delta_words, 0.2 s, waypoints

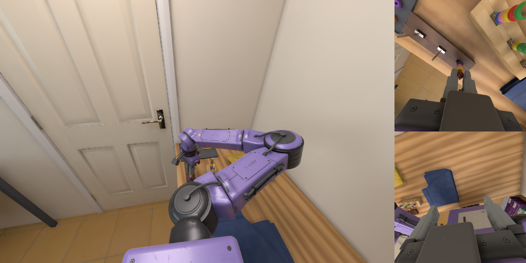R 299 140 -11, 0 100 0, 10 0 -99, 94. L -34 538 458, 0 100 0, 63 0 -78, 14. Base. Head 84 33. Camera 636, 0 55 84, 100 0 0

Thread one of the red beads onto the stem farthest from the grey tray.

R right 0 L left 1 down 7 tipaway 0 close 4 B500500500
